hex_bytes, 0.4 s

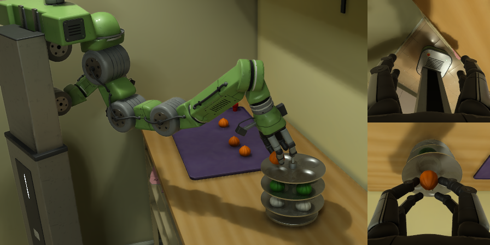R 233 606 1210, 36 93 10, -25 0 97, 35, tips 18 -25 146, 18 26 146, -18 20 145, -18 -20 145. L -303 762 1957, 0 100 0, 83 0 -56, 126, tips 18 74 147, 18 -74 147, -18 -74 147, -18 74 147. Base. Camera 1663, -2 38 92, 100 6 0

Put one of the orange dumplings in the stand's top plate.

88980693E800800800D72800800800800800800800800800800800800800800800800800800000800800800800800800800800800800800800800800800
